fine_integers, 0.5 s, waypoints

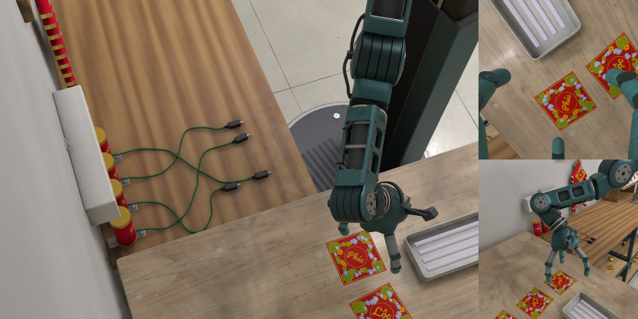R 352 397 152, -11 17 -98, 97 23 -7, 129, tips 0 -73 153, 63 37 153, -63 36 153. Base. Camera 886 696 1479, -26 -40 -88, -84 54 0
35161,39703,15186,-18404,-23010,-951,12947,0,-7309,15275,6324,3651,15292,-6321,3650,15293,0,0,0

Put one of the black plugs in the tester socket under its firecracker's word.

42816,30624,14848,-10795,-25037,-3813,9809,0,-6027,15288,4648,2703,15287,-4645,2702,15288,12,0,7
